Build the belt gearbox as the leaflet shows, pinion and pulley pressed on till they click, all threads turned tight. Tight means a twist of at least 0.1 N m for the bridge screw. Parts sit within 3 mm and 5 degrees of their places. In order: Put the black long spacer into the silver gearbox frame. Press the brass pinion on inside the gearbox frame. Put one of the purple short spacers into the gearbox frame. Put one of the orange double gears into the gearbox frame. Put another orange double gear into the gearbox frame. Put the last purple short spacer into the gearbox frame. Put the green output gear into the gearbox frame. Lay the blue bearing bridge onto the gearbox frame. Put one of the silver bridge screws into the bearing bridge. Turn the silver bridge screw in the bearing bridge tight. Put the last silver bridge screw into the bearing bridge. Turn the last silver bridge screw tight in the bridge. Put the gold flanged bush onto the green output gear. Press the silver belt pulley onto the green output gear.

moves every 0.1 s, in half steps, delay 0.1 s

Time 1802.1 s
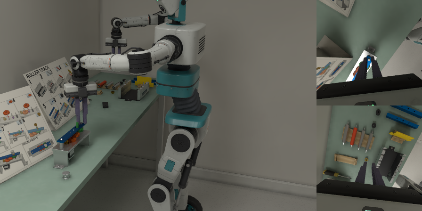C520 R438642815500600500600500494020e510569835 L424659617500600500585500552016e487580577

L500500500500390500500
L500500500500392500500
L500500500500392500500
L500500500500392500500
L500500500500392500500
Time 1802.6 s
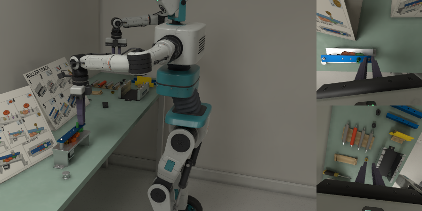C520 R438642815500600500600500494020e510569835 L424659617500600500497500600016e487580578

L500500500500392500500
L500500500500392500500
L500500500498392499500
L500500500498392499500
L500500500499392502500
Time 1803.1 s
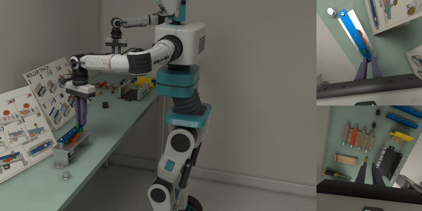C520 R438642815500600500600500494020e510569835 L424659617501600500412501547016e487581578

L500500500499392502500
L502500501500392500500
L500500500500392500500
L500500500500416500500
L500500500500460500500
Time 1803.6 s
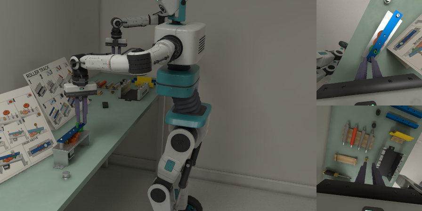C520 R438642815500600500600500494020e510569835 L424659617501600500415500447016e487580578

hold
hold
L500500500500502500484
hold
hold
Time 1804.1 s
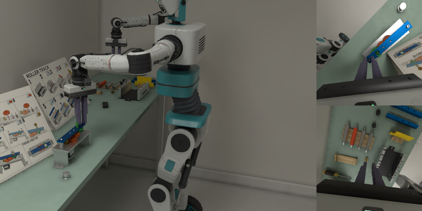C520 R438642815500600500600500494020e510569835 L424659617501600500425500434016e487580578

hold
hold
hold
L500500500500524500500
L500500500500568500500
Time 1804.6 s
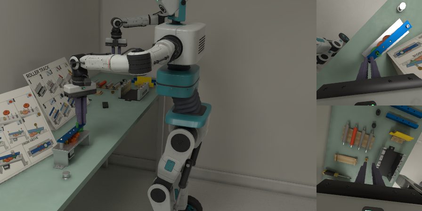C520 R438642815500600500600500494020e510569835 L424659617501600500423500436010e487580577

L500500500502600501500
L499500502502608501500
L501500503500608500500
L502500501500608500500
L502500501501608498500
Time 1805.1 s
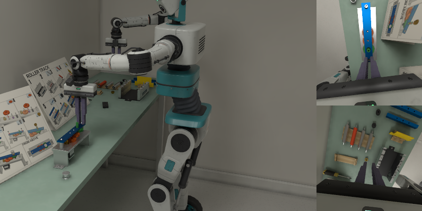C520 R438642815500600500600500494020e510569835 L424659617500600500403500525010e487580577

L502500501501608498500
L502500501501608498500
L502500501500608500500
L502500501500608500500
L502500501501608498500
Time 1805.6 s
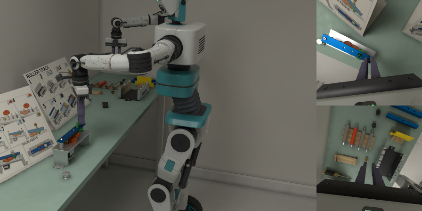C520 R438642815500600500600500494020e510569835 L424659617500600500473500596010e487580577

L502500501499608497500
L502500501500608500500
L503500499500610500500
L503500499500610500500
L503500499500608500500
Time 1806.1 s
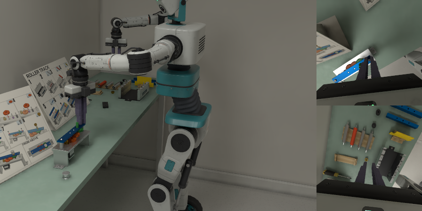C520 R438643815500600500600500494020e510569835 L424659617500600500570500571010e487580577

L503500499500608500500
L503500499498608499500
L501500498498608499500
L501500498501608498500
L501500498501608498500
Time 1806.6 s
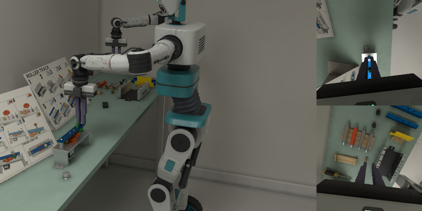C520 R438643815500600500600500494020e510569835 L424659617500600500597500475010e487580577

L501500498500608500500
L501500498500608500500
L500500500500608500500
L500500500500608500500
L500498500500608500500
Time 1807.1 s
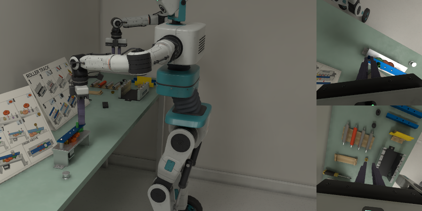C520 R438642815500600500600500494020e510569835 L424659617501600500527500404010e487580578

L500498500502608501500
L500498500502584501500
L500498500500540500500
hold
hold
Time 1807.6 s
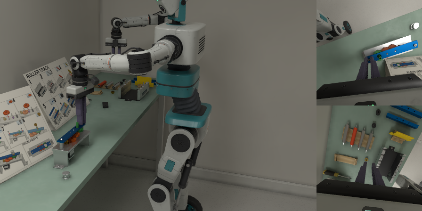C520 R438642815500600500600500494020e510569835 L424659617500600500459500409010e487580577

L500498500500500500510
L500498500500500500506
hold
hold
hold
hold
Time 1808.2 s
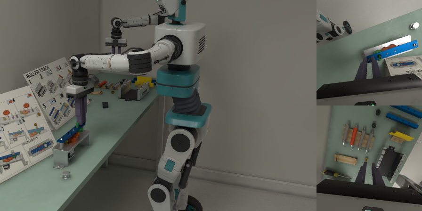C520 R438642815500600500600500494020e510569835 L424659617500600500459500409016e487580578

hold
L500502500
L500502500500492500500
L500502500500454500500
L500500500500412500500
L500500500500394500500
L500500500500392500500
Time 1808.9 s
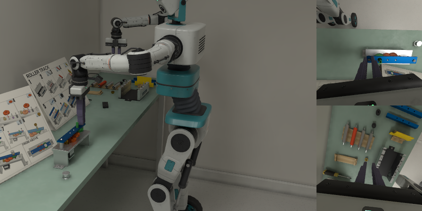C520 R438642815500600500600500494020e510569835 L424659617501600500503500400016e487580578

L500500500500392500500
L500500500498392499500
L500500500498392499500
L500500500499392502500
L502500501499392502500
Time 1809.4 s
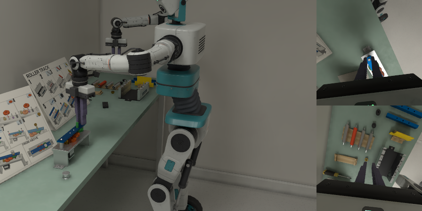C520 R438643815500600500600500494020e510569835 L424659617500600500588500453016e487580578

L500500500500392500500
L498500499500392500500
L500500500500392500500
L500500500500392500500
L500500500500392500500
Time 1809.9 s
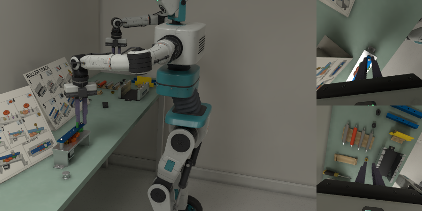C520 R438642815500600500600500494020e510569835 L424659617500600500585500552016e487579577

L500500500500392500500
L500500500500392500500
L500500500500392500500
L500500500501392498500
L500500500500392500500
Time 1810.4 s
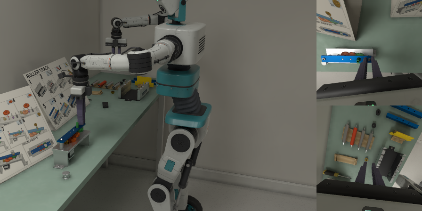C520 R438642815500600500600500494020e510569835 L424659617500600500498500600016e487580577

L500500500500392500500
L502500501500394500500
L500500500500392500500
L500500500500392500500
L500500500500392500500
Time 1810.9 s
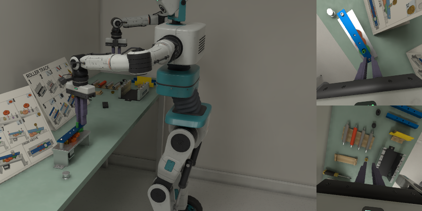C520 R438642815500600500600500494020e510569835 L424659617500600500412500548016e487580577

L500500500500392500500
L500500500500392500500
L500500500500392500500
L500500500500400500500
L500500500498438499500
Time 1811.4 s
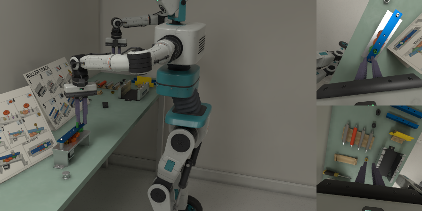C520 R438642815500600500600500494020e510569835 L424659617501600500414501449016e487580577

hold
L497500501499498502500
L499500502499500502484
L502500501500500500500
hold
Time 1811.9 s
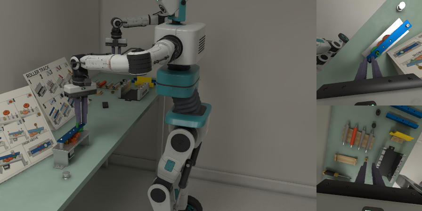C520 R438642815500600500600500494020e510569835 L424659617500600499424500434016e487580578

hold
hold
hold
L500500500500508500500
L500500500501548498500
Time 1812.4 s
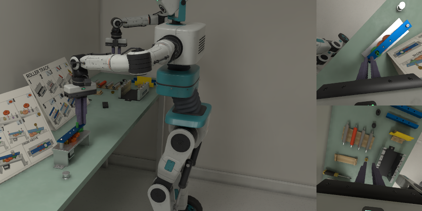C520 R438642815500600500600500494020e510569835 L424659617500600499424500435010e487580578

L500500500501588498500
L500500500502604501500
L502500501502608501500
L502500501500608500500
L502500501498608499500
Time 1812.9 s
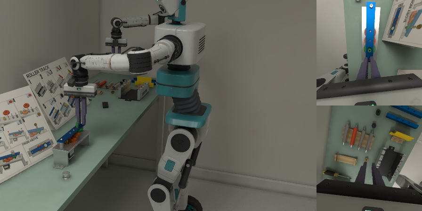C520 R438642815500600500600500494020e510569835 L424659617500600500401500516010e487579577

L502500501501608498500
L502500501501608498500
L502500501500608500500
L502500501500608500500
L502500501501608498500
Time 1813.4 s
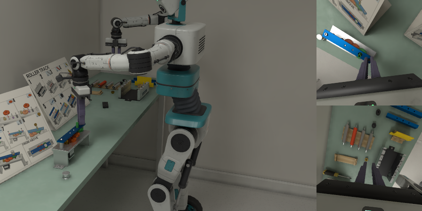C520 R438642815500600500600500494020e510569835 L424659617500600500464500593010e487579577

L502500501501608498500
L502500501500608500500
L502500501500608500500
L502500501500608500500
L500500500500608500500
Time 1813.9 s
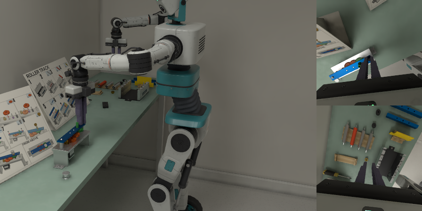C520 R438642815500600500600500494020e510569835 L424659617500600500563500578010e487580577

L500500500500608500500
L500500500500610500500
L500500500501610498500
L502500501501608498500
L502500501500608500500
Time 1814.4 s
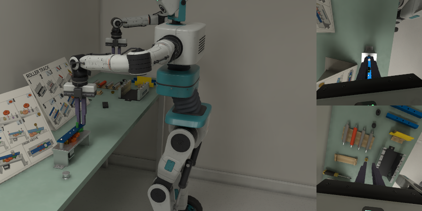C520 R438642815500600500600500494020e510569835 L424659617501600500599499485010e487580578

L502500501500608500500
L500500500500608500500
L501500498500610500500
L500500500502610501500
L500500500501608498500
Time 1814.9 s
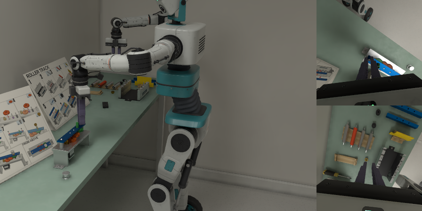C520 R438642815500600500600500494020e510569835 L424659617500600500536500407010e487580578

L500500500500608500500
L498500499502600501500
L500500500500562500500
L500500500500522500500
hold
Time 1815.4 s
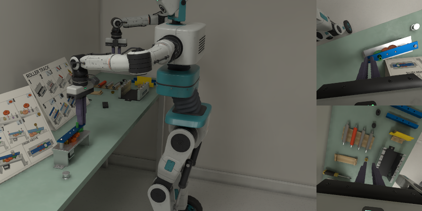C520 R438642815500600500600500494020e510569835 L424659617500600499459500409010e487580578

hold
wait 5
L499502502500500500510
L499502502500500500509
hold
hold
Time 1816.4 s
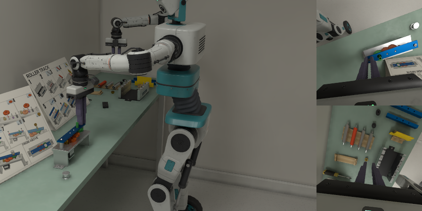C520 R438642815500600500600500494020e510569835 L424659617500600500459500409010e487580578

hold
hold
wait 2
R497514497500500500522 L500486500
R494530493 L500468500500500500521
R490552487 L495446507500498500500
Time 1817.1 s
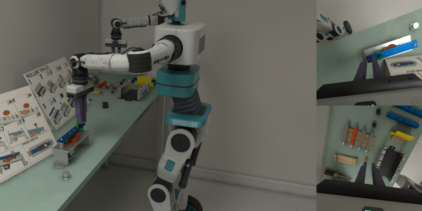C520 R438645815500600500600500494020e510569835 L424657617500600500459500409019e487580578

R488572482 L492430516500496500500
R485582479 L488422525500492500500
R486580482 L485420533500490500500e449578525
R489568485 L485426533499490497500e440562533
R493554491 L487434529499490497500e442528533
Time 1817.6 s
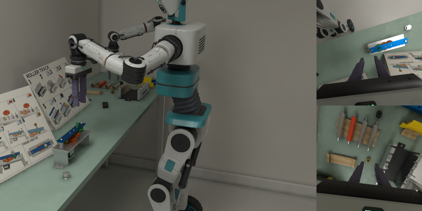C520 R434665810500600500600500494042e504577832 L421637623500600500465500406040e481589580

R494540493 L487440527498490499500e454496525
R497526497 L490448526500492500500e466472517
R500516500500498500500 L491450524500494500500e475456510
R500510500 L489452522500494500500
R500506500 L489448524502492501500
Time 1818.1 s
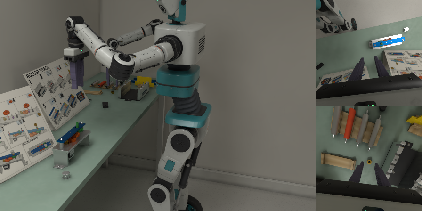C520 R433673809500600500600500495042e501581831 L418621630500600499472499404040e469587586

L488446525500494500500
L489452522500496500500e486442514
L492466514500496500500e495458507
R501500498 L497482507e499478504
L499494504
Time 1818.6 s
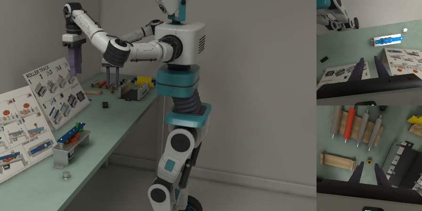C520 R433674809500600500600500495042e501581831 L415609636501600499477499403040e465575590

hold
hold
hold
R499512502
R499526502
R500536500
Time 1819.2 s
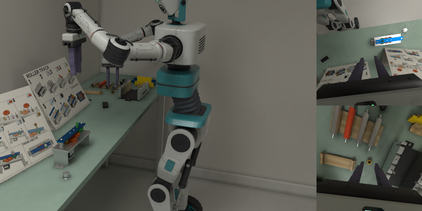C520 R433675809500600500600500495042e501582831 L415609636501600499477500403040e464574590

R500538500
R500530500
R500520500
R500510500
hold
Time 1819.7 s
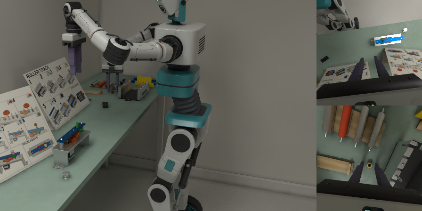C520 R433683809500600500600500495042e499586829 L415609636501600499477500403040e464574590

R500500500
R500500500499500502460
R500500500500500500460
R500500500500500500460
hold
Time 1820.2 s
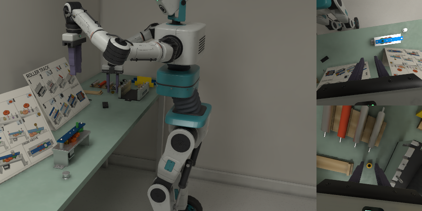C520 R433684809500600500600500495039e499587829 L415609636501600499477500403040e464574590

R500500500500500500472
hold
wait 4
R500482500
R502462501e507474505 Le500500500
R506436500497502501500
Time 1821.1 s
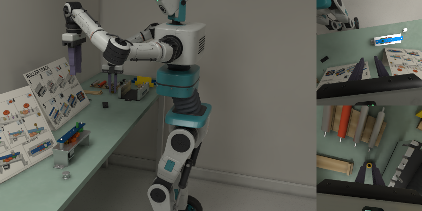C520 R433682809500600500600500495021e500586830 L415609636501600499477500403040e464574590

R512416502494504500500
R524408505492504499500
R536412506492504499500
R551420507492504499500
R566432513492504499500
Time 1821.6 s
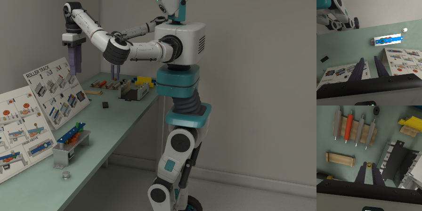C520 R438660810499600495600501492021e509576836 L415609636501600499477500403040e464574590

R578444515492504499500
R584456515492504499500
R589466515490504498500
R592476516490504498500
R588484517494502500500
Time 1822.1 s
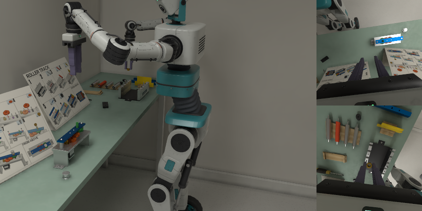C520 R460645814497599487599501488021e534575843 L415609636501600500477500403040e464574590

R578490515494502500500
R556496511
R534500507
R514500503
hold
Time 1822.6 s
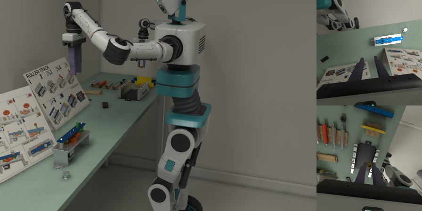C520 R478643817497598482599501486021e554579844 L415609636501600500477500403040e464574590

hold
hold
hold
B500500503
B500500509
B500500516
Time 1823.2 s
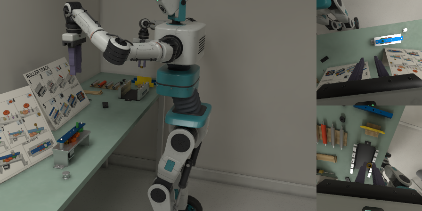C520 R478643817497598483599500486021e553579844 L415609636501600499477500403040e465574590

B500500523
L501500498 B500500529
B500500535
R498500499 B500500541
B500500546
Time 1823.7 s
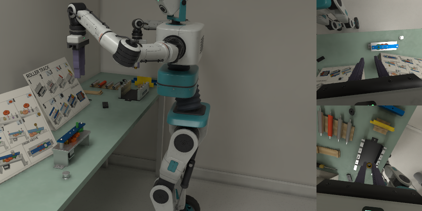C520 R467643811499598482600500496021e540579845 L423609624501600499487500401040e476574583

L501500498 B500500551
B500500557
B500500562
L500500500500498500500 B500500565
B500500569
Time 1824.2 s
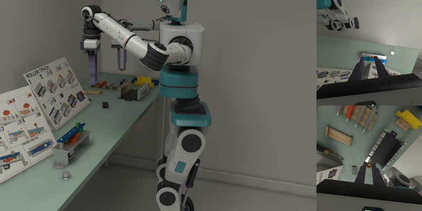C520 R447643793503598483599500517021e510579841 L443609601501600500508500400040e504574572

B500500573
L501500498 B500500575
R501500498 B500500577
B500500580
L502500501 B500500581
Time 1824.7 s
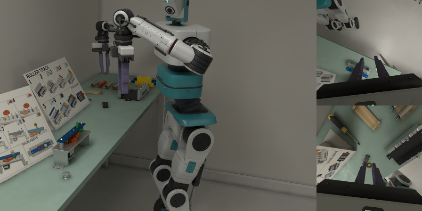C520 R426643763508598484590500544021e473579827 L476609577501600500536500407040e543574567

B500500582
B500500582
B500500582
B500500581
B500500580
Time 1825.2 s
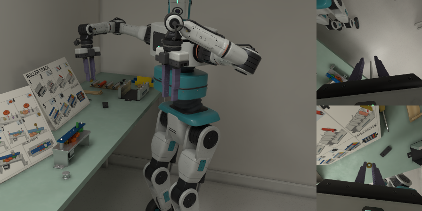C520 R414643724512598487571500570021e438579800 L520609564501600500564500423040e587574575

B500500578
B500500576
B500500573
B500500569
B500500566
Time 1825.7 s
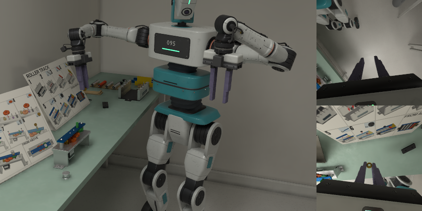C520 R414643685516598492547500588021e415579765 L563609564501600500584500446040e623574595

L498500499 B500500562
B500500557
B500500552
B500500547
B500500541
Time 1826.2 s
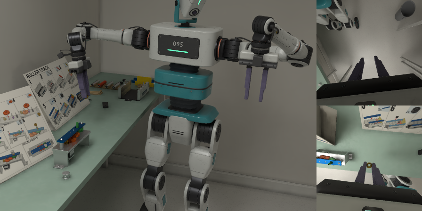C520 R422643656517598495525500597021e404579734 L595609573500600501594500467040e647574617

B500500536
R497500501 B500500530
L498500499 B500500523
B500500516
R499500502 L498500499500502500500 B500500510
